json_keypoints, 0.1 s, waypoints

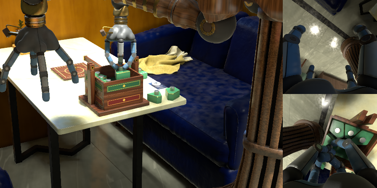R 599 3 197, -14 24 -96, 54 -79 -28, 0, tips 0 13 157, 18 0 178, 0 -25 113, -19 0 178. L 489 643 358, 0 0 -100, 77 -64 0, 195, tips 0 110 179, 110 0 179, 0 -110 179, -110 0 179. Base. Camera -433 1657 895, 45 -80 -39, -87 -49 2
{"right": {"points": [615.8, -26.1, 312.7, 593.3, 10.5, 200.3, 604.1, -5.4, 194.7], "thumb": [0.0, 12.7, 156.8], "index": [18.1, -0.1, 178.4], "middle": [0.1, -24.8, 112.9], "ring": [-19.0, 0.2, 178.3]}, "left": {"points": [489.3, 643.0, 478.0, 571.4, 574.2, 357.5, 406.4, 712.6, 358.5], "thumb": [0.0, 109.7, 178.9], "index": [109.8, 0.0, 178.8], "middle": [0.0, -109.8, 178.8], "ring": [-109.8, 0.0, 178.8]}, "base": [0.0, 0.0, 0.000]}

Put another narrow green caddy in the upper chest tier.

{"right": {"points": [613.8, -21.0, 272.9, 590.7, 14.9, 160.2, 601.7, -1.1, 154.7], "thumb": [0.0, 14.1, 155.7], "index": [8.3, -0.1, 173.0], "middle": [0.1, -25.8, 113.1], "ring": [-9.3, 0.1, 173.5]}, "left": {"points": [489.5, 642.9, 477.9, 571.4, 573.7, 357.4, 407.0, 712.9, 358.4]}, "base": [-0.1, 0.0, 0.000]}
